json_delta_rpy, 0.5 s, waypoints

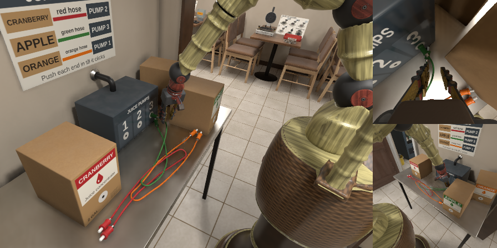R 660 137 86, 31 -11 -94, -33 -94 0, 33. Base. Camera 36 769 686, 51 -64 -58, -74 -67 9

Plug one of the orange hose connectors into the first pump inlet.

{"arm": {"position": {"x": -60.4, "y": -13.7, "z": 0.6}, "rotation": {"roll": 0.2, "pitch": -5.5, "yaw": -39.2}}, "base": {"forward": 0.0, "left": 0.1, "turn_left": 0.0}}
